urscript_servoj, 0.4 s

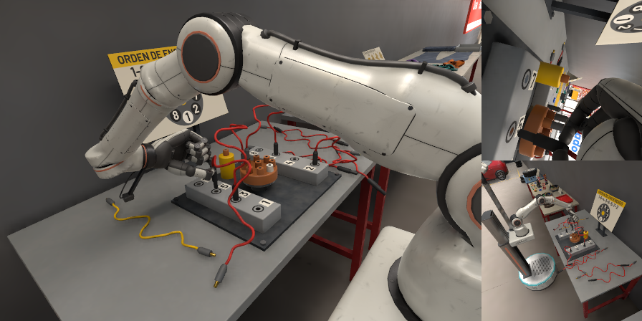R joints -9 64 64 -103 115 22, 649 -145 957, -69 -60 -41, 63 -77 6, 0, tips 25 51 154, 26 82 157, 9 64 88, -14 61 79, -32 60 72. Torso joints 587. Base. Camera 96 358 1328, 61 -67 -43, -76 -65 -7
servoj([-0.1565, 1.1098, 1.1249, -1.8029, 2.0154, 0.3764])
rq_move(254)
set_thumb([0.025, 0.051, 0.154])
set_index([0.026, 0.082, 0.157])
set_middle([0.009, 0.064, 0.088])
set_ring([-0.014, 0.061, 0.079])
set_little([-0.032, 0.060, 0.072])
set_torso([0.587])
set_base([0.000, 0.000, 0.0000])

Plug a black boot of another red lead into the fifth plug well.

servoj([-0.1468, 1.1271, 1.0988, -1.7626, 1.9910, 0.3387])
set_thumb([0.026, 0.064, 0.148])
set_index([0.028, 0.069, 0.150])
set_ring([-0.014, 0.062, 0.079])
set_little([-0.031, 0.060, 0.072])
set_base([0.000, 0.000, 0.0001])
